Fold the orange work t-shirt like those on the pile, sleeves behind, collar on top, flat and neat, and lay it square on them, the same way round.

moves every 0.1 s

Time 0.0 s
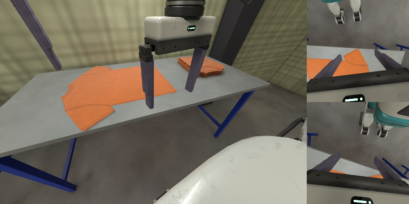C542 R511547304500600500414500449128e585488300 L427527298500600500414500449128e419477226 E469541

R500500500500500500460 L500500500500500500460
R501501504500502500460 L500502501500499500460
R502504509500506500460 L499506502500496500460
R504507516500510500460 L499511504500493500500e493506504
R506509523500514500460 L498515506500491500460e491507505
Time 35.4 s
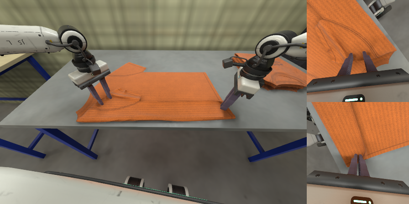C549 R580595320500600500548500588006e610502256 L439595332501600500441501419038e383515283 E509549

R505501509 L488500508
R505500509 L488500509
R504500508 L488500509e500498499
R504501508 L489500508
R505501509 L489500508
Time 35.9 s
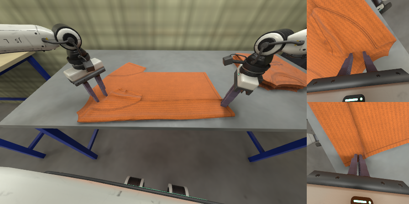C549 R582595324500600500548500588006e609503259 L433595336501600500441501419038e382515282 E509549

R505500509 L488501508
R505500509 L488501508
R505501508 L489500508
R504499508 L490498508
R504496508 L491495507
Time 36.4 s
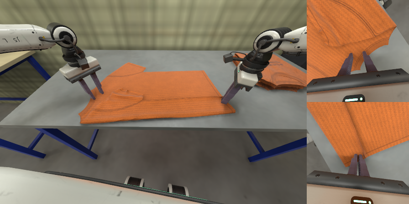C549 R585595329500600500548500588006e607504261 L427595341501600500441501419038e381516281 E509549

R503492508 L492492507
R502489507 L493489507
R502488506 L496488506
R501488505 L499488505
R501487504 L500488504
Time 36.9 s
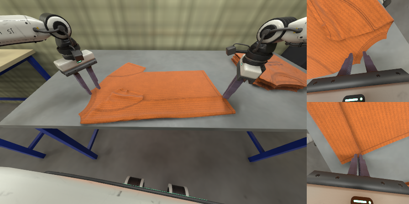C549 R586589333500600500548500588006e606503262 L424589344501600500441501419038e382515282 E509549

R501487503 L499488503
R500489503 L499490502
R500492502 L500492502
R500496501 L500496501
hold
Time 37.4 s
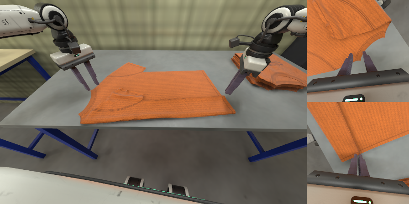C549 R586584334500600500548500588006e605502263 L423584345501600500441501419038e382514282 E509549

hold
R502497497499499500528 L503500505500496500495
R505493493499497500500 L508499510500493500500
R509489490500495500500 L512498516500489500500
R512486487500493500500 L515497520500486500500
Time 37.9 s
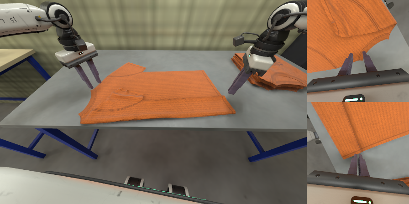C549 R588581331500600500544500590006e606501260 L427584349501600500450500413033e386513286 E509549

R512484486500493500500 L516497522500484500500e524492517
R512484486500493500500 L516497522500484500500
R512485485500493500500e512499484 L516497522501485500500
R512485485499493500500e511500485 L516498522501485501500
R512485486499493500500 L516497523501484501500
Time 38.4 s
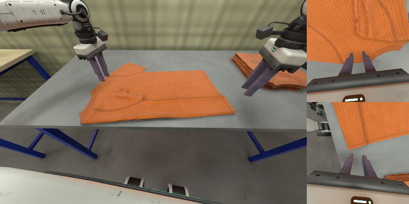C549 R595573323500600500531500595034e613499251 L436582361500600500478500403033e401510295 E509549

R512485487500493500500 L516497523500484500500
R512485486500493500500 L516497522500485500500
R512484486499493499500 L516497522501485500500
R511485485499493499500 L516497522501485500500
R510486486499494500500 L515498521501485500500
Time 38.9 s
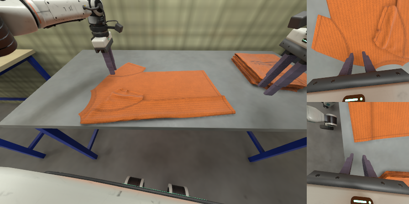C549 R601564315501600500518500598034e617498242 L445580374500600499508499400033e419514304 E509549

R509488489500495500500 L513499518501488500500
R507491492500496500500 L509499513501491500500
R504496496 L504499507
L501499502
R500500500
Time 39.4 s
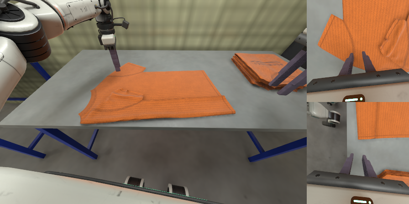C549 R604560312500600500512500599034e618498238 L449580379500600500521500402033e430517307 E509549

hold
hold
R500500499
R500500498 B502500500
R499500497 B504500500
R499500496 B505500500
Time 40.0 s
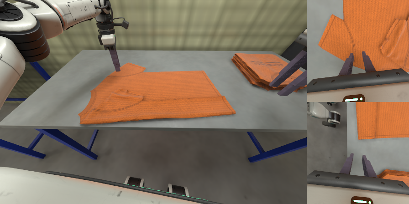C549 R604560311500600500512500599034e619498238 L449580379500600500521500402033e429517307 E509549

R499500494 B506500500
R499500492 B508500500
R499500491 B509500500
R499500490 B510500500
R498500488 L500500500 B511500500
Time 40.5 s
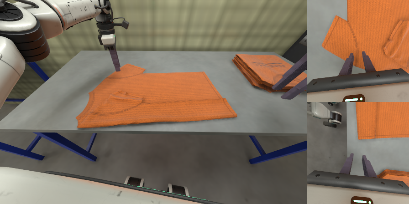C549 R604560306500600500512500599034e621498234 L449580379500600500521500402033e429517307 E509549

R498500488 B512500500
R498500487 B513500500
R498500486 B514500500
R498500485e507508490 B514500500
R498500485 B515500500
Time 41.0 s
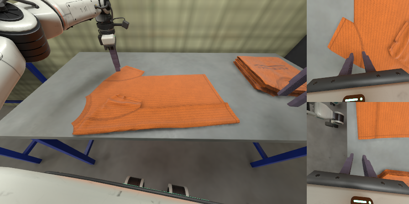C549 R602560299500600500512500599034e624501227 L449580379500600500521500402033e429517307 E509549

R498500485 B516500500
R498500484 B516500500
R498500484 B516500500
R498500483 B516500500
R497500484 B516500500
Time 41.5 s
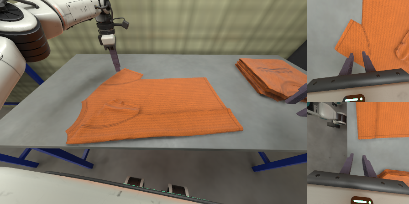C549 R601560290500600500512500599034e627505221 L449580379500600500521500402033e429517307 E509549

R497500484 B516500500
R498500484 B516500500
R498500485 B516500500
R498500485 B516500500
R498500485 B515500500
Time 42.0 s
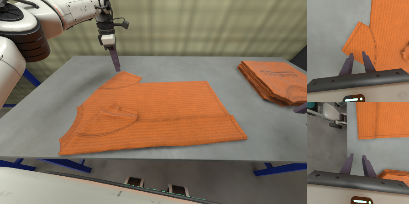C549 R599560281500600500512500599034e629510215 L449580379500600500521500402033e429517307 E509549

R498500486 B514500500
R498500487 B513500501
R498500488 B512500501
R499500489 B511500500
R499501490 B510500499
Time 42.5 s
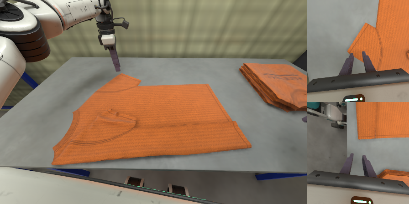C549 R598560275500600500512500599034e631515211 L449580379500600500521500402033e429517307 E509549

R499500491 B508500500
R498500493 B507500500
R498500494 B506500500
R500500495 B505500500
R500500496 B504500500
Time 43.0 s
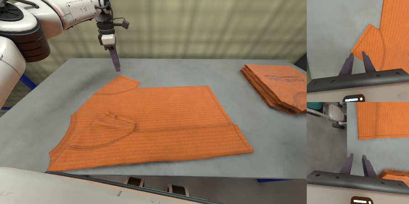C549 R598560271500600500512500599034e631518209 L449580379500600500521500402033e429517306 E509549

hold
hold
hold
hold
hold
R501501500500501501500
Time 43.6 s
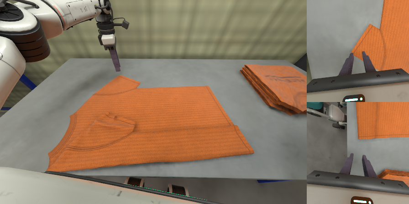C549 R598560270500600500512500599034e632518209 L449580379500600500521500402033e429517307 E509549

R502501500500502502500
R503502501501502502500
R503503501501502503500e501506495
R503504501501503504500
R504504502501504505500e501508494
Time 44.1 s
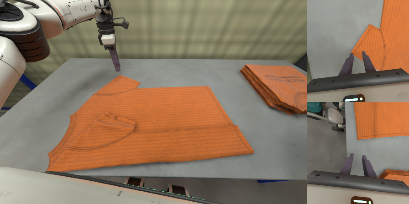C549 R599562271495600501516500599034e632522207 L449580379500600500521500402033e429517307 E509549

R504506503501504506500e501509494
R503507504501504507500e502513494
R503508505501504507500e502515497
R502509506501503507500e502517498
R500510508502503508500e502518499
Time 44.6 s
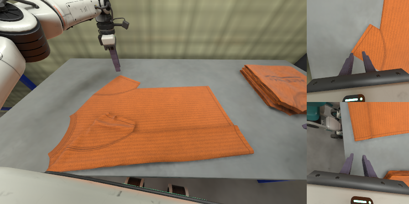C549 R601566273482598504523500597034e633529205 L449580379500600500521500402033e429517307 E509549

R498511510502503509500
R496511511501502509500
R494513512500501510500e501519507 Le500500500
R491512515501500510500e501522512
R488511518502499509500e500520514
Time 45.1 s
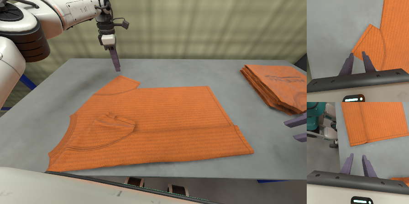C549 R598572280464593507526503597034e634540208 L449580379500600500521500402033e429517307 E509549

R486512519501498508500e499518518
R483511521500497507500e499516521
R481510522500496506500e498512524
R479509522500495505500e497509525
R478508522500494504500e496505527
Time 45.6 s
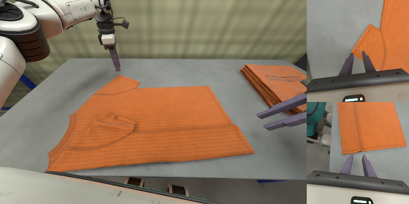C549 R588578291452588504518506598034e633548220 L449580379500600500521500402033e429517307 E509549

R477507523501494503500e495502529
R477505523501494501500e495498527
R478504521500493499500e494493529
R480503520500493497500e493489529
R482502520501494495500e492486528
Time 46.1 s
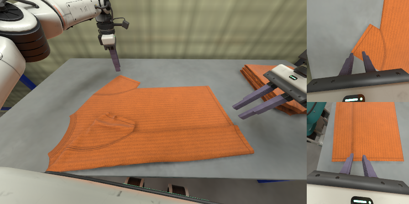C549 R577581302451587498506506600034e629546237 L449580379500600500521500402033e429517307 E509549

R485501518501495494500e492482525
R488500517501495493500e491481524
R492499517501495492500e491477523
R496498516501496491500e490475519 Le500501500
R500497515502497490500e490474516
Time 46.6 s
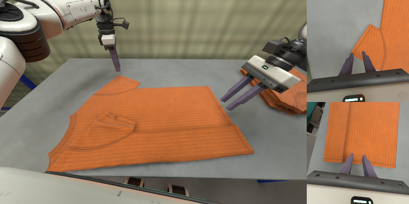C549 R570581313465594494496505600034e624535250 L449580379500600500521500402033e429517307 E509549

R503496514502498490500e490476514
R505495513502498490500e490476511
R507494512502499490500e490475509
R509493511502500490500e491477506
R510493510502500490500e492480504
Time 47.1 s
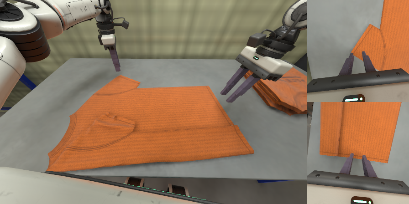C549 R574578320484599496494503600034e619521256 L449580379500600500521500402033e429517307 E509549

R511493509502500491500e492481503
R511492508502501493500e493483502
R509492507502501494500e494486501
R508494505502500495500e495488501
R506496504501500496500e497491499
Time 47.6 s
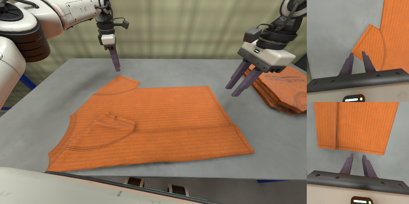C549 R579574324497600499495501600034e615513258 L449580379500600500521500402033e429517307 E509549

R505497502501501497500e498494500
R503498501
hold
hold
R498501508
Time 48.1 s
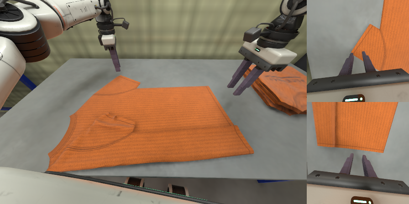C549 R581573325500600500496500600034e614511258 L449580379500600500521500402033e429517307 E509549

R496503516 L500501500
R494505524 L499503501
R493508529 L499504501
R493511529 L499506501
R494513527 L499507501
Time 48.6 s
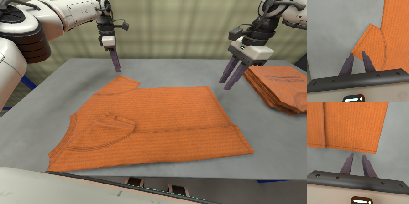C549 R578577338500600499496501600034e605513268 L448582380500600500521500402033e429518307 E509549

R495515525 L499508501
R495516522 L500510501
R496517519 L500511501
R496519516 L500512501
R497522514 L500516501
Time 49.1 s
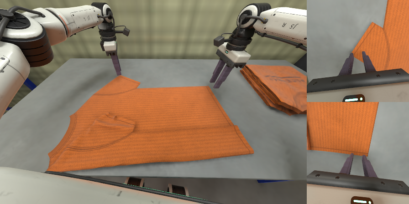C549 R575586349500600500496500600034e596519277 L448587380500600500521500402033e429521307 E509549

R498524511 L500519501
R498521508 L499517501
R499516505 L500514500
R499508502 L500507500
R500503500 L500502500
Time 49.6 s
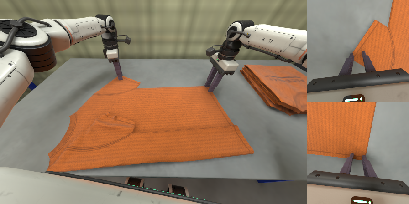C549 R574595353500600500496500600034e593524280 L448595380500600500521500402033e428524308 E509549

hold
hold
hold
R500501500 L500502500
R500502500 L500503500
R500503500 L500504500
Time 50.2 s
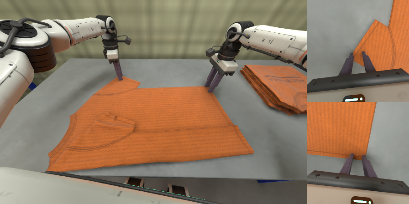C549 R574596353500600500496500600034e593525280 L448596380500600500521500402033e428524308 E509549

R500503500 L500504500
L500504500
R500503500 L500505500499500500500
hold
hold
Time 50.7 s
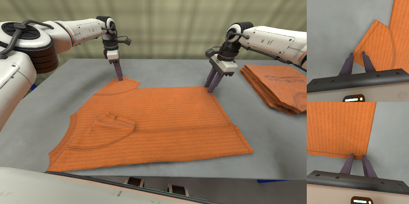C549 R574596353500600500496500600034e593525280 L448597381500600500521500402033e428525308 E509549

R500504500
L500504500
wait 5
R500504500499499500497 L500505500500500500497
hold
R500503500500500500500 L500504500
R500504500500500500508 L500504500499500500497
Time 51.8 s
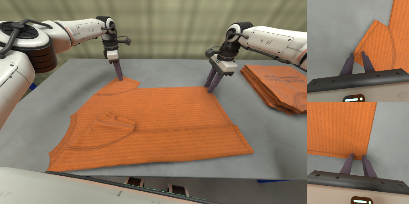C549 R574596353500600500495500600033e593525281 L448596381500600501522500402030e428525308 E509549

R500504500500500500508
R500504501500500500508 L500505500500500501497
hold
L500505500499501500497
R500504500500500500497
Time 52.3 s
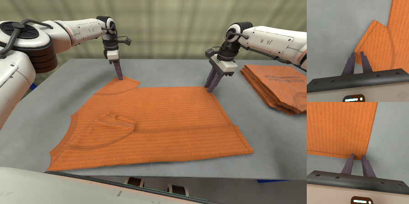C549 R574596353500600500495500600029e593525281 L448596381500600500521500402022e428525308 E509549

L500505500499500500497
R500504501500500500497
L500504500500500500497
R500504500499500501497
L500505500500500501497
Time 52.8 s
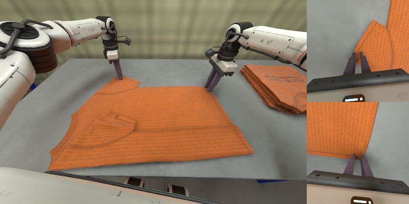C549 R574596353500600500495500600021e593525281 L448596381501600500521500402017e428525308 E509549

R500503500500500500497
R500504500 L500505500499500500497
R501504501500500500497
L500504500499500500497
R500504500500500500497
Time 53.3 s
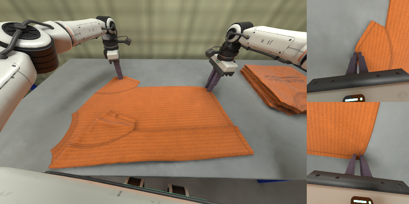C549 R574596353500600500495500600015e593525280 L448596381500600500522500402007e429525308 E509549

R500504500 L500505500500500500497
R500504500499500500497
L500504500
R500504500500500500497
hold
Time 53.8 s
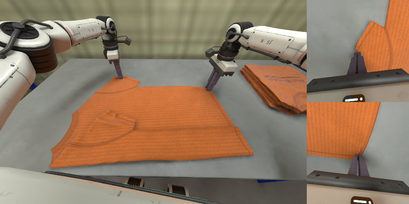C549 R574596353500600500495500600006e593525280 L448596381500600500522500402002e428525308 E509549

hold
L500505500
hold
R500504501499500500508
hold
hold
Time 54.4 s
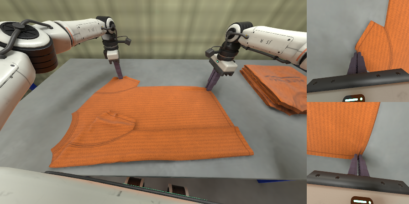C549 R574596353500600500496500600006e592525281 L448596381500600500522500402002e428525308 E509549

hold
L500504500
hold
L500505500
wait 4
R500503500500500500505 L500501499500501501497
R500501499 L500496498
R501499499501500500500 L501489497500501500500
R501496499502500500505 L501483497501502500505
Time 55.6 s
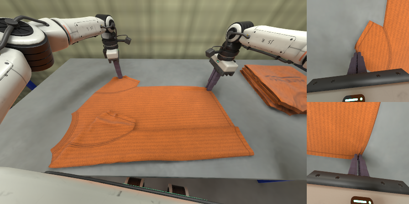C549 R574596353500600501496499600005e594525280 L448594380500600500520501402002e426523307 E509549

R500494498502500500500 L501481496502502500500
R499493498502500500500 L501482496502501500500
R500493499503500500500 L501482496502501500500
R500493499503500500500 L500482495502501500500
R500493497503500500500 L500482495502501500500
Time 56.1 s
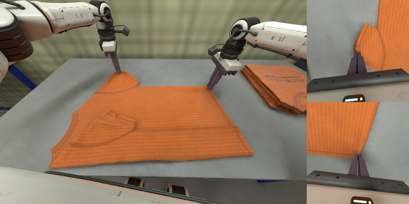C549 R574592352500600506496494600005e598522277 L449584377499600505518505402002e420515305 E509549

R500493497503500500500 L501482494502501500500
R500494498503500500500 L501483493502502500500
R500494497502500500500 L500483493503502500500
R500494496503500500500 L500484492
R501494496503500500500 L500485491502501500500
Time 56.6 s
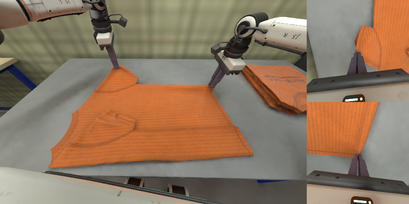C549 R574589350501599510496490599005e602520273 L449575374500600509515509402002e414509301 E509549

R501495497502500500500 L501488492
R500497498501500500500 L500491494501501500500
R500499499501500500500 L500496496
hold
hold
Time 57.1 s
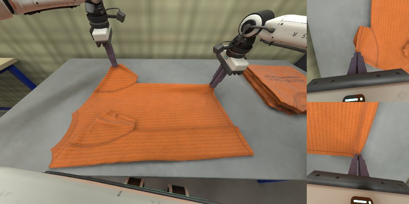C549 R574587349501599514496486599005e604519271 L449570371500599511514511402002e411506298 E509549

hold
hold
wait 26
R500498499501500500500 L500495497501501500500
R500495498502500500500 L500489493502501500500
R500492496504500500500 L500483488504501500500
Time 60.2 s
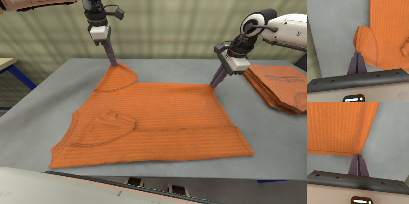C549 R574586349501599515496485599005e605518270 L449568369500599513513513402002e409505297 E509549

R500491494505500500500 L500480484504501500500
R500492493505500500500 L501480481504501499500e484486483
R500493494504500501500 L501482480504501500500
R500493494504500501500 L500484479503502500500
R500494493505500500500 L500485478503502500500
